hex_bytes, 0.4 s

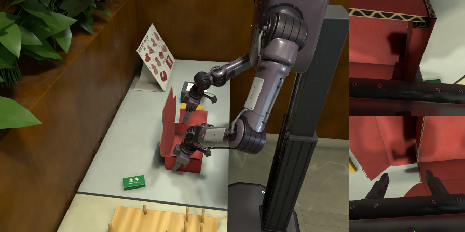R 45 915 1223, -33 94 7, -17 1 -98, 74. L -11 1003 960, -40 91 7, -17 0 -98, 9. Base. Camera 1027, -1 60 80, 100 2 0

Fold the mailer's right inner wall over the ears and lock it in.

80F86482B800800800452800800800800800800F0E800800800
